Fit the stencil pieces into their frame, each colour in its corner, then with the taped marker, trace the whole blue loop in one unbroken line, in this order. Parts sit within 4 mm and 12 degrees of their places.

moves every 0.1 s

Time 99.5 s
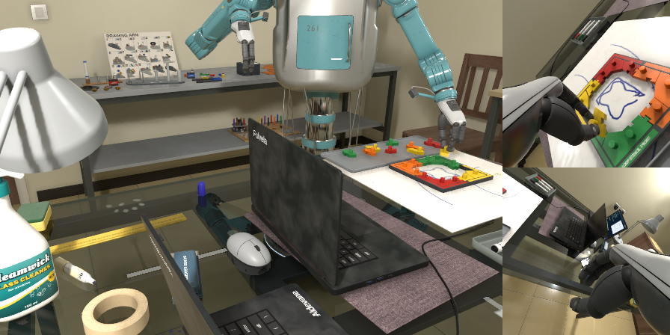C522 R497544573500600500509500400031t515524624i524570625m506570625e453532645 L649600543499600501466499594002t515467624i516443625m506456571e669553636

L511501488501461499500
L511501487501461499500
L511502486501461499500
L512503486501462499500
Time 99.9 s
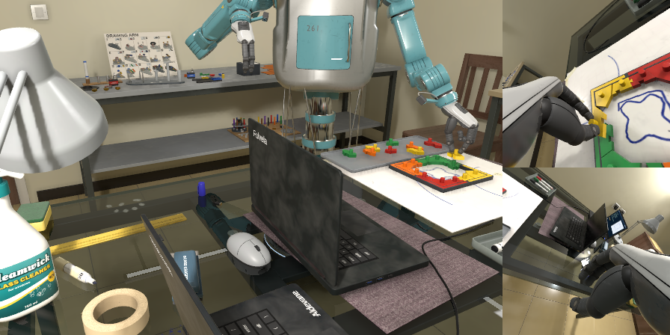C522 R497544573500600500509500400031t515524624i524570625m506570625e453532645 L654601538499600500421499561002t515467624i516443625m506456571e653558626

L511505487501468499500
L509509488501476499500
L505513493501486500500
L501514497
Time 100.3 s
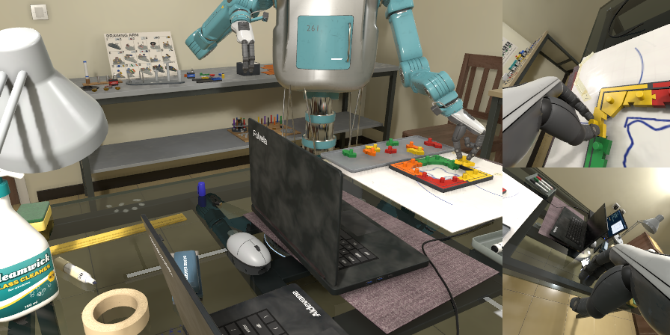C522 R497544573500600500509500400031t515524624i524570625m506570625e453532645 L658604534499600501406499535002t515467624i516443625m506456571e644556615

L500509500
hold
hold
hold
L500501500500499501500
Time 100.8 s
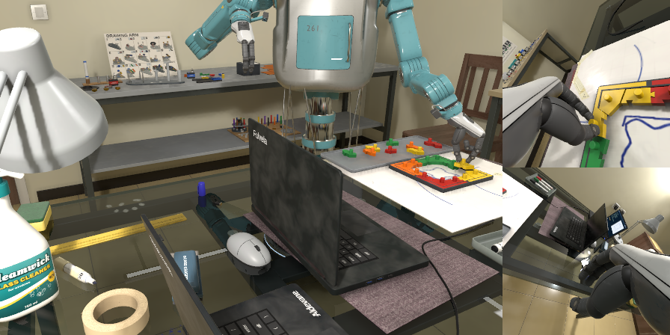C522 R497544573500600500509500400031t515524624i524570625m506570625e453532645 L658607534499600501406499535002t515467624i516443625m506456571e643556615

L500502500500498502500
L500503500500499502500
L500504501
L500505501
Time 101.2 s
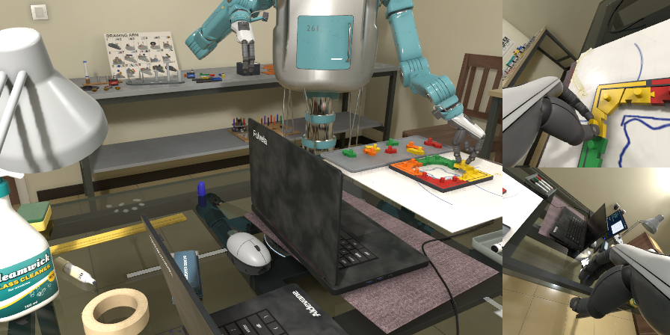C522 R497544573500600500509500400031t515524624i524570625m506570625e453532645 L658607534497600501406497533002t515467624i516443625m506456571e643556615

L500506500500499500500
L500505500500498500500
L500504500500498500500
hold
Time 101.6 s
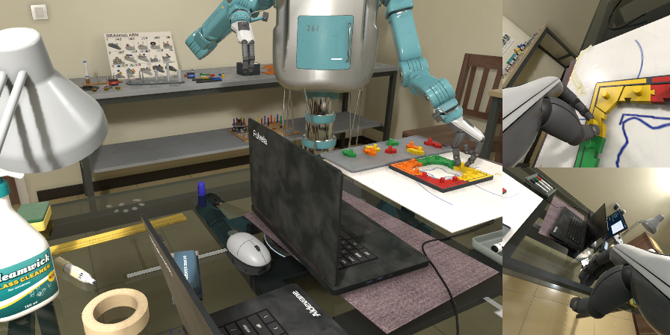C522 R497544573500600500509500400031t515524624i524570625m506570625e453532645 L658610534497600501405497531002t515467624i516443625m506456571e642556615

hold
L500500500
hold
hold
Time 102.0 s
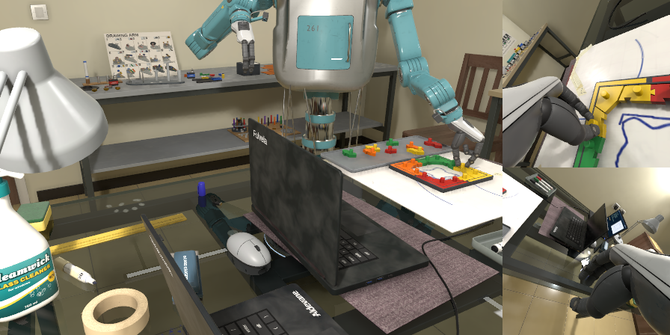C522 R497544573500600500509500400031t515524624i524570625m506570625e453532645 L658610534497600501405497531002t515467624i516443625m506456571e642556615

Lt500499500i500501500
L500499500t500501500i500501500
L500498500i500499500
L500497500t500502500i500498500
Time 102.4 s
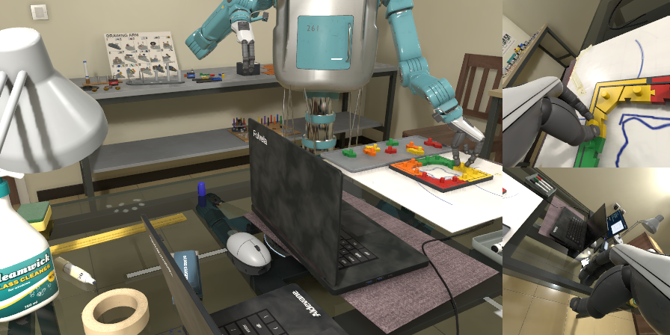C522 R497544573500600500509500400031t515524624i524570625m506570625e453532645 L658610534497600501405497531004t515468624i516443626m506456571e642556615

L500492501t500502500i500497500e505499500
L499486503t500503500i499497500
L492483514500501500500t500504500i499493500m500500501
L483485528500504500500t500502500m500500502
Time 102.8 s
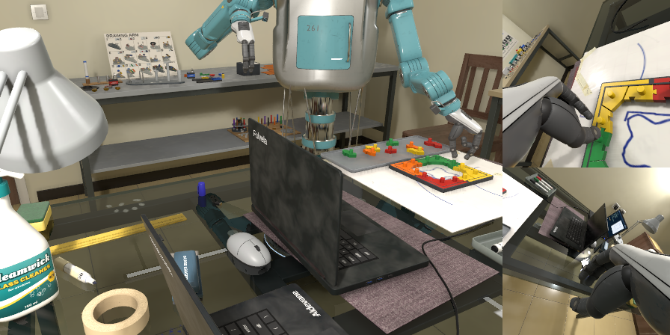C522 R497544573500600500509500400031t515524624i524570625m506570625e453532645 L656604538497600501405497532010t515472624i515438625m506456572e644557617

L474491543500507500500
L468497553500509499500m500500502
L465500559500511499500
L464501560500512499500e504507555
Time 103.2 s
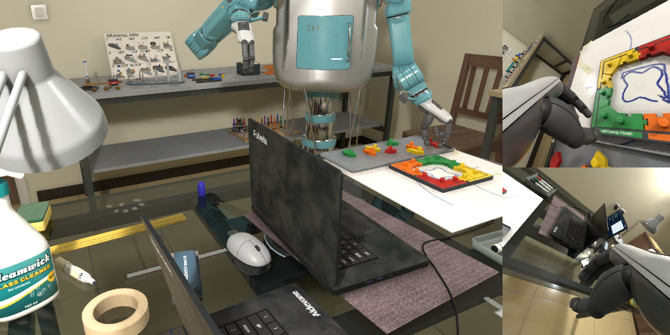C522 R497544573500600500509500400031t515524624i524570625m506570625e453532645 L642602560498600500411498546012t515472624i515435626m506456574e644563637

L464501559500512499500e505502553
L464501558500512499500e504498551
L465501557500510499500e502495547
L468503553500509500500
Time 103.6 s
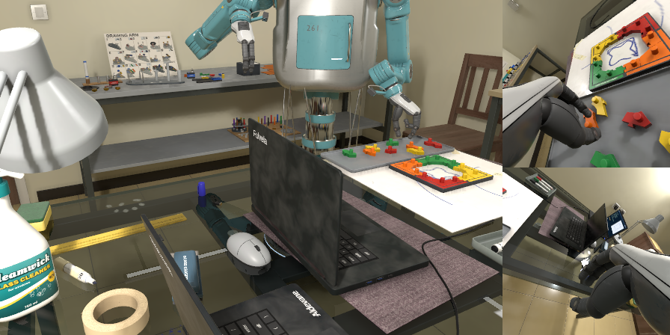C522 R497544573500600500509500400031t515524624i524570625m506570625e453532645 L629602581500600499418500558012t515472624i515435626m506456574e646562659

L477506538501506500500
L486509522501503500500
L493507509
L498503503500501500500
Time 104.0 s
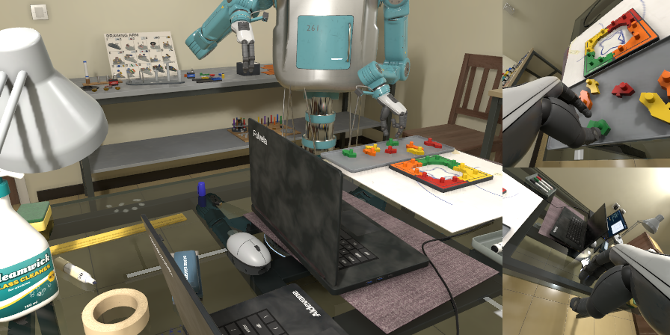C522 R497544573500600500509500400031t515524624i524570625m506570625e453532645 L622605592500600500422500563012t515472624i515435626m506456574e645560668

hold
hold
hold
L500505500t500495500i500506500
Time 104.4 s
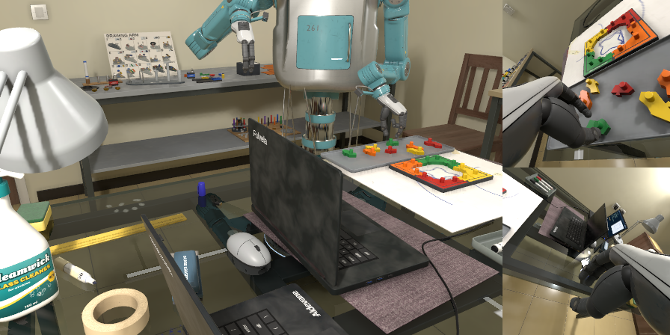C522 R497544573500600500509500400031t515524624i524570625m506570625e453532645 L622605592500600500422500563012t515472624i515435626m506456574e646560668

L501510500
L501511500t500495500i500506500
L500507500t500496500i501506500
Lt500496500i501506500
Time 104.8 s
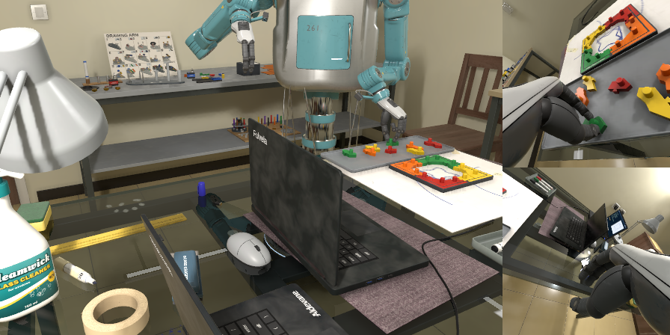C522 R497544573500600500509500400031t515524624i524570625m506570625e453532645 L622609592500600500422500563002t515466624i516442626m506456574e646560668

L500501500t500498500i500503500
Lt500498499i500504498m500501499
L500501500m500501498
Lm500500497
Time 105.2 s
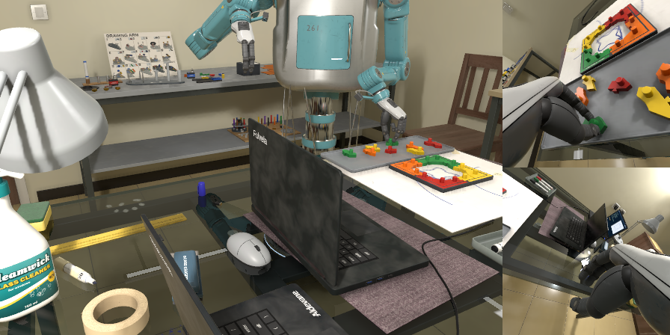C522 R497544573500600500509500400031t515524624i524570625m506570625e453532645 L622609592500600500422500563002t515467624i516443625m506457573e646560668

Li500502499
hold
L500496500
L500490500
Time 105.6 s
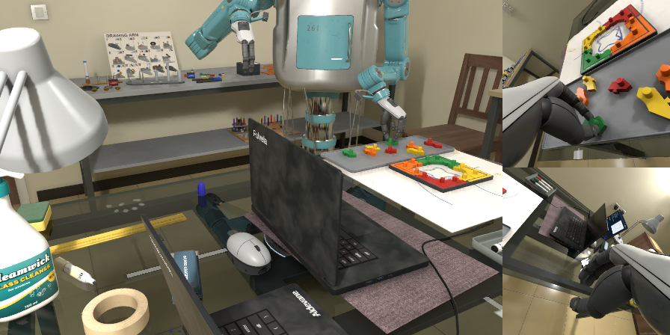C522 R497544573500600500509500400031t515524624i524570625m506570625e453532645 L622608592500600500422500563002t515467624i516443625m506456571e646560668

L501485499
L501482497500501500500
L505484489500506500500e510501489
L511489477500514500500e523499481
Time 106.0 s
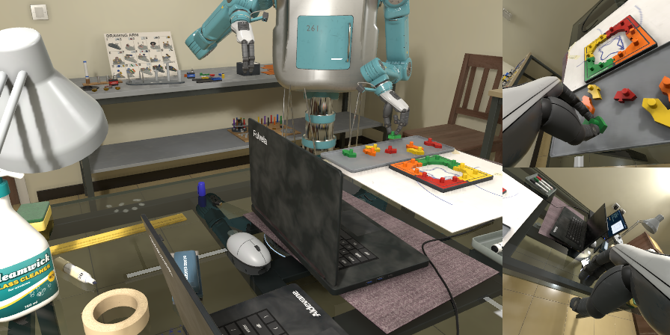C522 R497544573500600500509500400031t515524624i524570625m506570625e453532645 L624601589500600500426500568002t515467624i516443625m506456571e647560667

L517495465500522500500e535494476
L519499458500530500500e545487472
L520500457500536500500e552479470
L520500457500538500500e554473469
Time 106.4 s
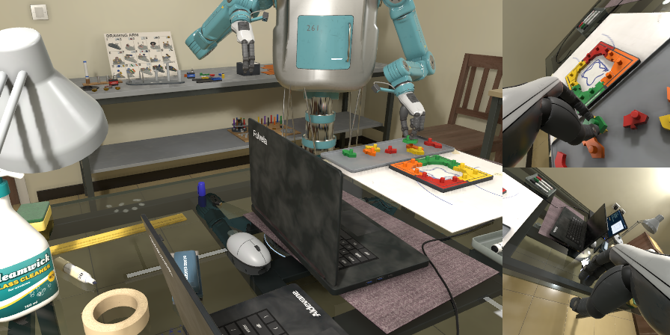C522 R497544573500600500509500400031t515524624i524570625m506570625e453532645 L631601574501600500457500590002t515467624i516443625m506456571e665556655

L520500458499538500500e552467466
L520500458499538501500
L520499457500538501500
L520499456500536501500
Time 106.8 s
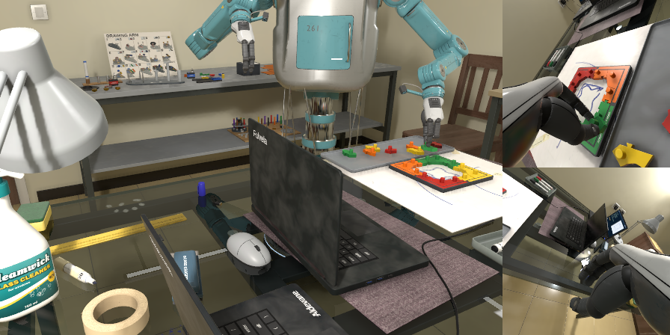C522 R497544573500600500509500400031t515524624i524570625m506570625e453532645 L640601555501600500518500598002t515467624i516443625m506456571e684541639

L520502459499530501500t501497500i500502500m500500499
L518507465499522501500
L513511477499513500500
L506514489
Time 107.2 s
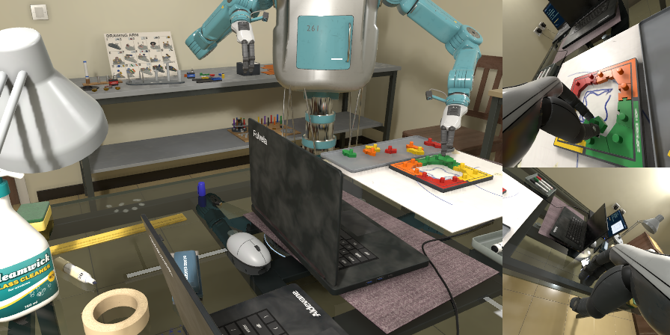C522 R497544573500600500509500400031t515524624i524570625m506570625e453532645 L646603543501600499543501590002t515466625i516442626m506456570e687532625

L501512498
L500506500
hold
hold
hold
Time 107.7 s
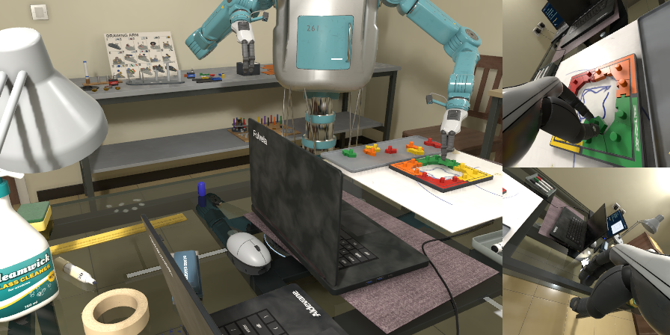C522 R497544573500600500509500400031t515524624i524570625m506570625e453532645 L646607542501600499544501590002t515466625i516442626m506456570e686533625

L500501500500501500500
L500501500500502500500
L501502500
L500504500500501500500
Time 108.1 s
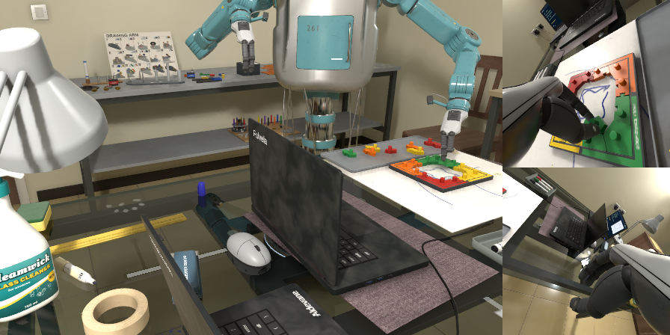C522 R497544573500600500509500400031t515524624i524570625m506570625e453532645 L646607542501600499546501589002t515466625i516442626m506456570e686533624

L500505500
L500505500
L501505501500501500500
L501504501
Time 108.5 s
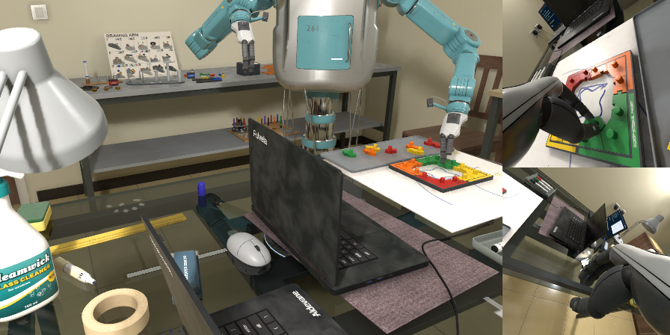C522 R497544573500600500509500400031t515524624i524570625m506570625e453532645 L646609542501600499546501589002t515466625i516442626m506456570e685534624

L501502500
hold
hold
Lt500498499
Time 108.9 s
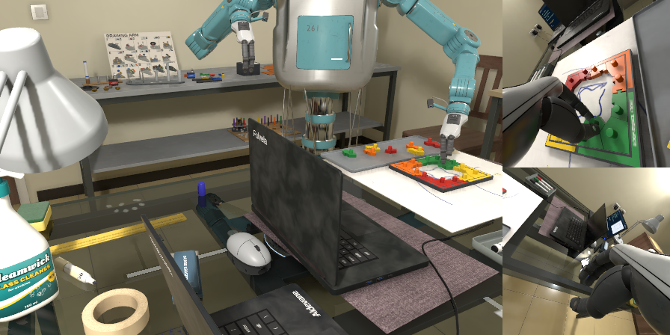C522 R497544573500600500509500400031t515524624i524570625m506570625e453532645 L647610542501600499547501588002t515466625i516442626m506456570e685534624

L500499500t500499500i500501500
Lt500501500i500499500
L500498500t500501500i500499500
L500493500t500502500i500498500
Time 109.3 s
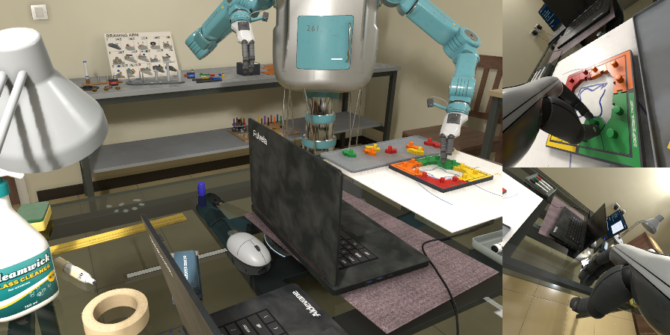C522 R497544573500600500509500400031t515524624i524570625m506570625e453532645 L647609542500600499547501588003t515467625i516441626m506456570e686534624

L498487501t500503500i499497500
L490484504500497500500t500506500i499493500m500500501
L478484508500493500500t500504500i499493500m500500502
L462490513501486500500m500500502
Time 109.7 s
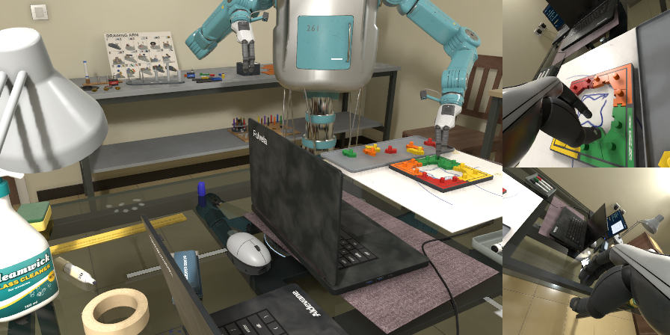C522 R497544573500600500509500400031t515524624i524570625m506570625e453532645 L640603545501600499540501591012t515472625i515435626m506456572e687533626

L450496518501480501500m500500502
L444499520500474500500
L443500519499470500500i500500499m500501501
L442500519500468500500
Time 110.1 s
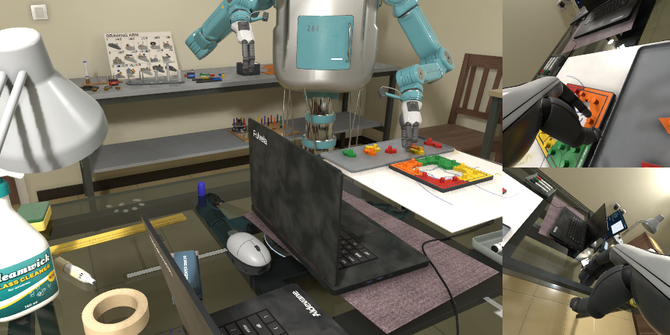C522 R497544573500600500509500400031t515524624i524570625m506570625e453532645 L620602551500600499509501600012t515472625i515434626m506456574e670551632

L441500520500468500500
L440499520500469500500
L441500520501471499500e432514495
L446501519501476499500e443505491
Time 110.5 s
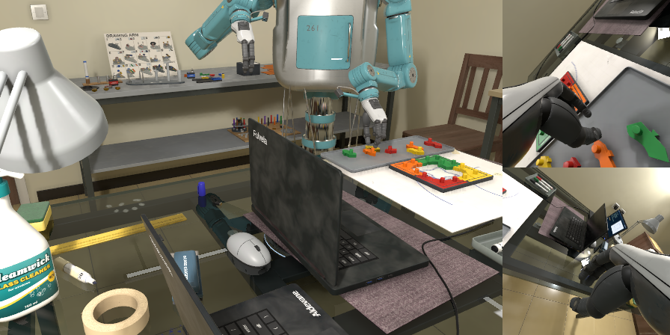C522 R497544573500600500509500400031t515524624i524570625m506570625e453532645 L593602561500600500460500592012t515473625i515434625m506457574e640563634

L454503515500481499500e451502495
L468507511500488500500
L482508506500493500500
L493506503
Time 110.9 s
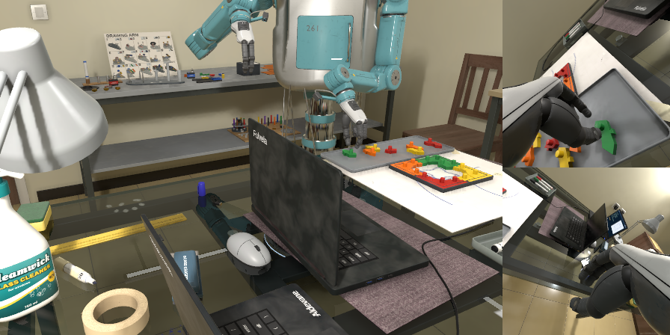C522 R497544573500600500509500400031t515524624i524570625m506570625e453532645 L581605565500600500445500584012t515473625i515434625m506457574e624563633

hold
L500501500
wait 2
L501506500t500494500i500504501
L501510500
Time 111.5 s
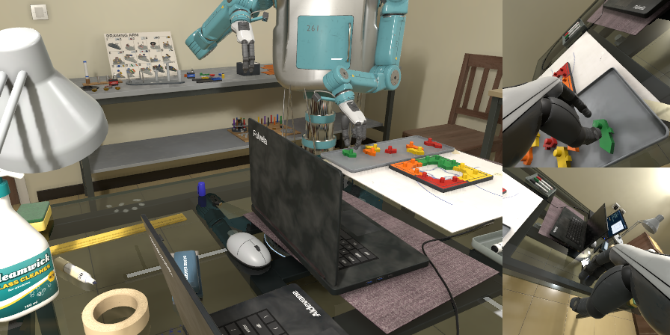C522 R497544573500600500509500400031t515524624i524570625m506570625e453532645 L581605565500600500445500584012t515472625i515434625m506457574e624563633

L500510500t500494500i500505500
L500507500t500494500i501508500
L500504500t500494500
Lt500494500i501507500
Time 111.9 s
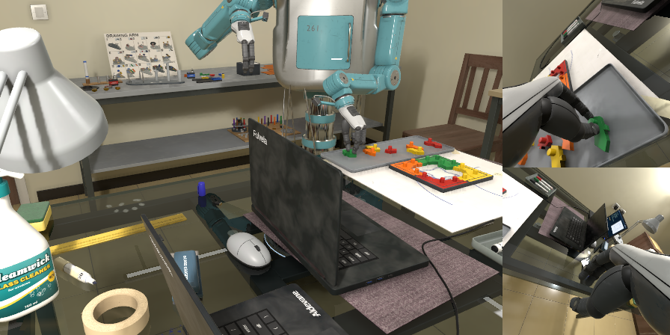C522 R497544573500600500509500400031t515524624i524570625m506570625e453532645 L581609565500600500445500584001t515465625i516441627m506457574e624563634

Lt501496498i501505498
Lm500500498
hold
Lm500500498
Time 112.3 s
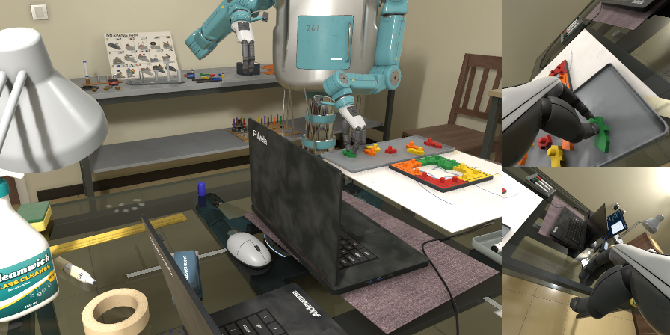C522 R497544573500600500509500400031t515524624i524570625m506570625e453532645 L581609565500600500445500584001t515465624i516442626m506457572e624563634

hold
L500496500
L500489500
L501484499500501500500
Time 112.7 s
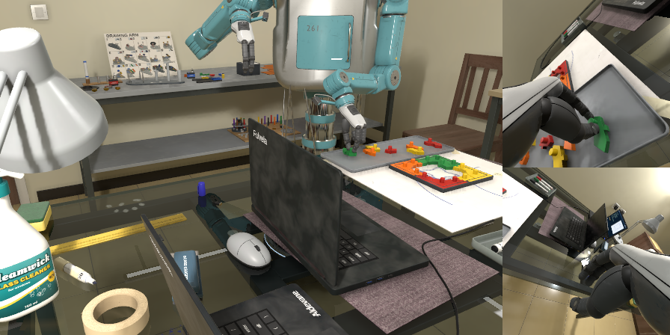C522 R497544573500600500509500400031t515524624i524570625m506570625e453532645 L581608565500600500445500584001t515465624i516442626m506457572e624563634

L504481497500502500500
L514484493500508500500
L527490487500518500500
L539497483500527500500e560494493
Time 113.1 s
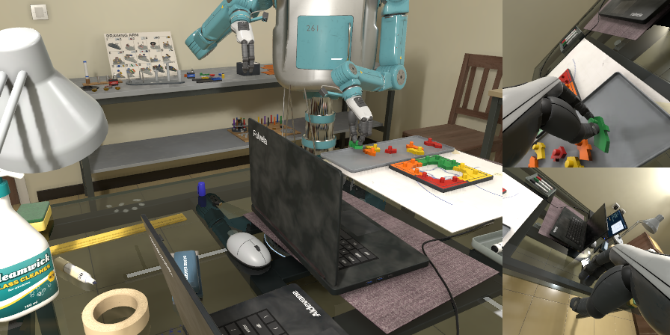C522 R497544573500600500509500400031t515524624i524570625m506570625e453532645 L587601562500600500457500590001t515465624i516442626m506457572e631563632

L544499480500535501500
L545500480500539501500t500497499m500500499
L543500481500541501500
L542500482500541501500
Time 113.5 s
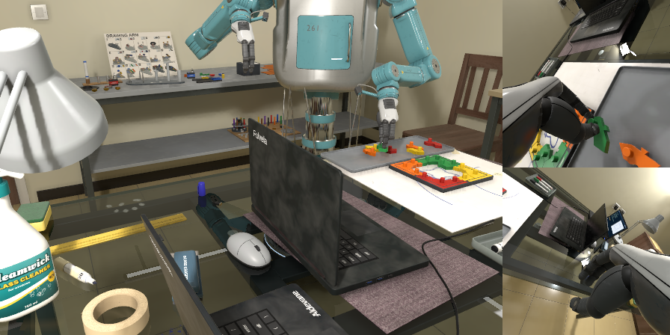C522 R497544573500600500509500400031t515524624i524570625m506570625e453532645 L605601554500600500510500600001t515465624i516442626m506457571e662555628

L542499481500541501500
L541499481500538502500
L540500482500533502500
L539500482500529501500
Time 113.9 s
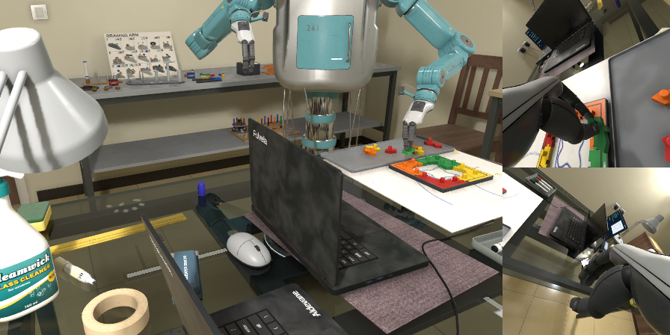C522 R497544573500600500509500400031t515524624i524570625m506570625e453532645 L622601547499600500561500579001t515466624i516442626m506457571e682536620

L536503483500524501500
L531508484500519501500
L519513491500512501500
L507515497
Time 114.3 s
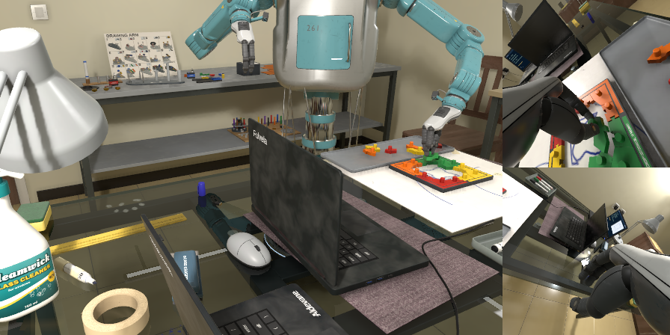C522 R497544573500600500509500400031t515524624i524570625m506570625e453532645 L634603541498600500579501561001t515466624i516442626m506457571e682531614

L501511500
hold
hold
hold
L500501500
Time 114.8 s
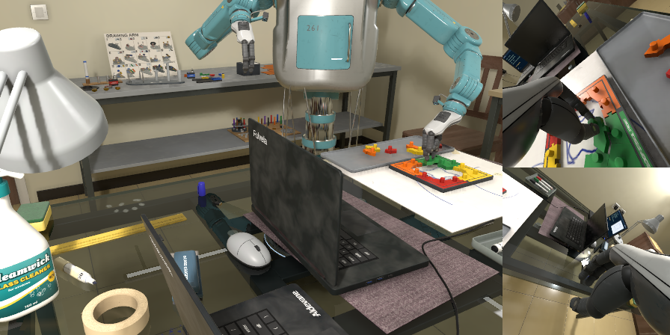C522 R497544573500600500509500400031t515524624i524570625m506570625e453532645 L635607541498600500581501559001t515466624i516442626m506457571e681532614

L500502499501500500500
L500504499
L500504500501500501500
L500505500
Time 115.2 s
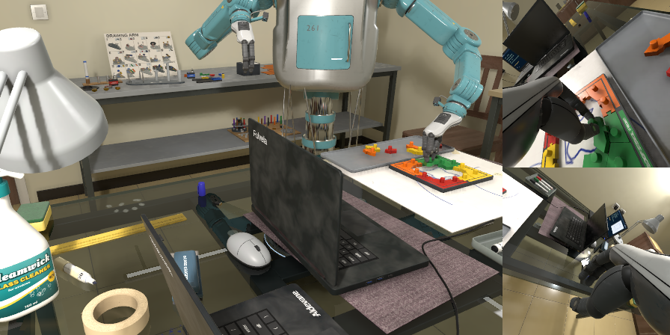C522 R497544573500600500509500400031t515524624i524570625m506570625e453532645 L635608541498600501581501559001t515466624i516442626m506457571e680533614

L500505500500499500500
L500505500500498500500
L501505501500498500500
hold
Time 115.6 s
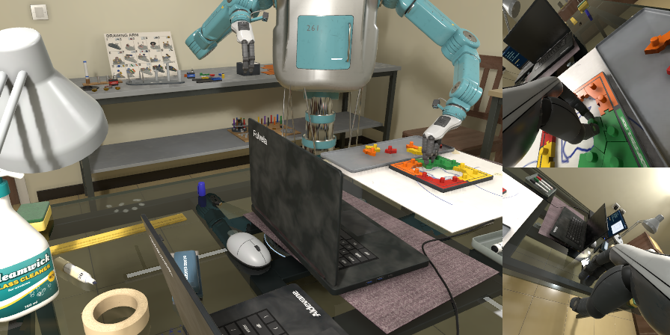C522 R497544573500600500509500400031t515524624i524570625m506570625e453532645 L635610541497600502580501561001t515466624i516442626m506457571e679534614

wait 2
Lt500498500i500502500
L500499499t499500500i500500501
Lt500501500i500499500
L500498500t500502500i500498499
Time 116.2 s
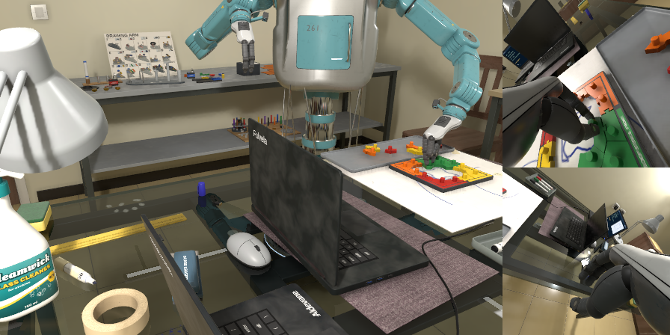C522 R497544573500600500509500400031t515524624i524570625m506570625e453532645 L635610541497600502579501561002t515466625i516441627m506457571e679534614

L500493500t501502500i500498499
L499487501500499500500t500503500i499497500
L493486505500495500500t500505500i499493500m500500501
L487489511501489499500t500504500m500500502
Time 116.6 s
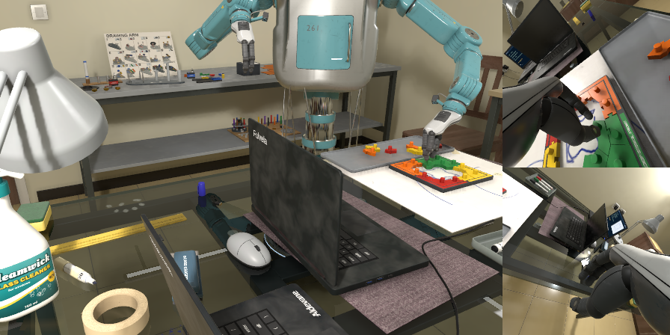C522 R497544573500600500509500400031t515524624i524570625m506570625e453532645 L634606541497600501577501563007t515470625i515438626m506457571e682532615

L480493517501482499500i500496500m500500502e507503516
L474497520501476500500m500500502e500516523
L471499522500470500500
L471499521500465499500m500500501
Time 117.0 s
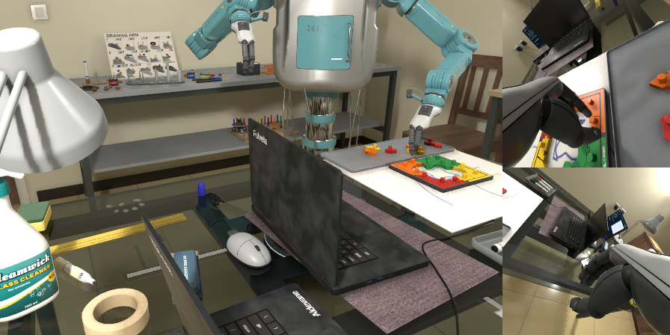C522 R497544573500600500509500400031t515524624i524570625m506570625e453532645 L624604550498600502553499585012t515472625i515434626m507457573e682537623

L472499520499462499500
L473500520499461499500
L472501522500462498500
L471501523500462498500
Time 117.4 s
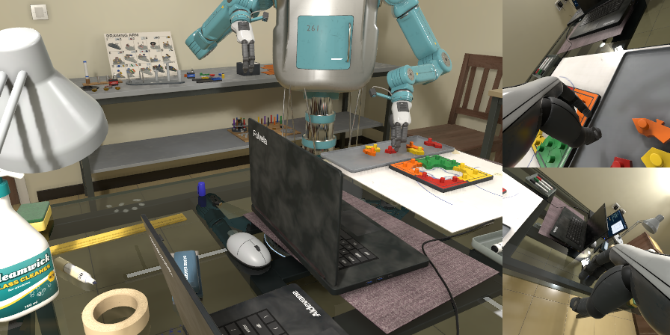C522 R497544573500600500509500400031t515524624i524570625m506570625e453532645 L612604558498600500501500600012t515472625i515434626m507457574e666554635

L471501522500466498500
L472501521500471498500
L478503517501479498500
L485505511501487499500
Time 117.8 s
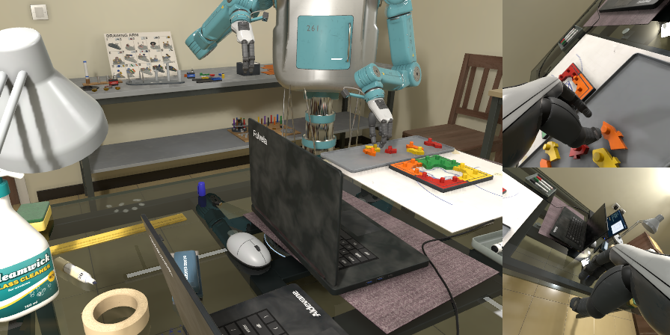C522 R497544573500600500509500400031t515524624i524570625m506570625e453532645 L602604566499600500462500593012t515472625i515434626m507457574e644563641

L492504506500494499500
hold
hold
hold
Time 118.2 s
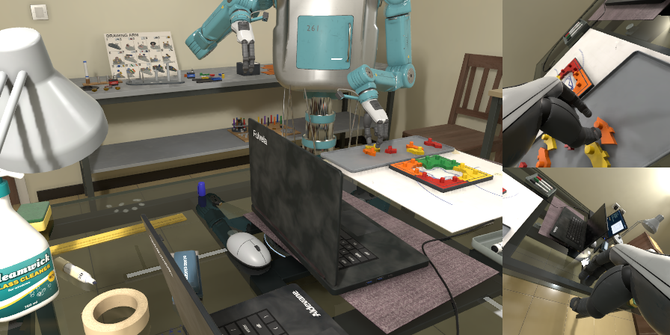C522 R497544573500600500509500400031t515524624i524570625m506570625e453532645 L600605568500600500455500589012t515472625i515434626m507457574e641564642

L499506500t500495500i500505500
L500511500t500494500i500506500
L500511501i500507500
L500507500t500495500i501507500
